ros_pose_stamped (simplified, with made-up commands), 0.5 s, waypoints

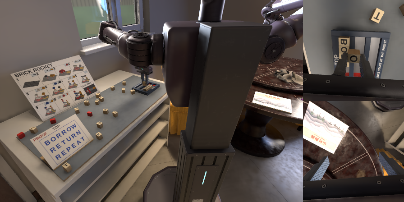R 399 -467 279, 0 0 -100, 0 100 0, 110. L 544 227 85, -1 0 -100, 62 79 0, 25. Base. Camera -506 201 582, 84 -2 -53, -3 -100 -1
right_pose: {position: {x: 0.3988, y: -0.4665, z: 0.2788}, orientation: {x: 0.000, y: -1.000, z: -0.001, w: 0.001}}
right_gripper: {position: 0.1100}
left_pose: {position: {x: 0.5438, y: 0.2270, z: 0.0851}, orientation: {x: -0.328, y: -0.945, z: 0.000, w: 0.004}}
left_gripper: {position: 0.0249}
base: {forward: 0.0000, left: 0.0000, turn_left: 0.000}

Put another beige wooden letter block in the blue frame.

right_pose: {position: {x: 0.3989, y: -0.4671, z: 0.2785}, orientation: {x: 0.000, y: -1.000, z: -0.001, w: 0.001}}
left_pose: {position: {x: 0.5801, y: 0.1703, z: 0.0789}, orientation: {x: -0.303, y: -0.953, z: 0.002, w: 0.002}}
left_gripper: {position: 0.0000}
base: {forward: -0.0001, left: 0.0000, turn_left: 0.000}
